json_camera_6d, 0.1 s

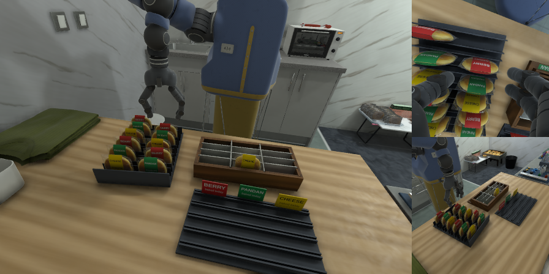R -162 -92 738, -4 82 57, 100 -1 8, 86, tips 0 -55 176, 15 53 178, -15 54 178. Base. Camera 503, 5 -82 -57
{"arm": {"position": [-0.162, -0.092, 0.738], "rotation": [-0.073, -0.570, 0.819, 0.997, -0.011, 0.081], "gripper": 0.086, "thumb": [0.000, -0.055, 0.176], "index": [0.015, 0.053, 0.178], "middle": [-0.015, 0.054, 0.178]}, "base": [0.000, 0.000, 0.000]}

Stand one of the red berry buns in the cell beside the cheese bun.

{"arm": {"position": [-0.216, -0.112, 0.761], "rotation": [-0.087, -0.574, 0.814, 0.995, -0.011, 0.098], "gripper": 0.086, "thumb": [0.000, -0.055, 0.176], "index": [0.015, 0.053, 0.178], "middle": [-0.015, 0.054, 0.178]}, "base": [0.000, 0.000, 0.000]}
